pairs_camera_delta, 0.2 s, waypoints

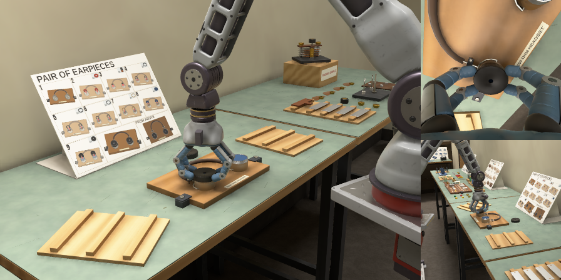R -14 92 1151, 2 94 34, 97 6 -22, 44, tips 19 -30 132, 18 30 131, -18 29 131, -18 -30 131. Camera 1336, -2 -94 -34

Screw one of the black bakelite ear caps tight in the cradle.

position x=+0 y=-1 z=+0 rotation rx=+0.0 ry=-0.5 rz=-0.2 grip=-15 thumb thumb_x=+0 thumb_y=+2 thumb_z=-1 index index_x=+0 index_y=-3 index_z=-1 middle middle_x=+0 middle_y=-3 middle_z=-1 ring ring_x=+0 ring_y=+3 ring_z=-1
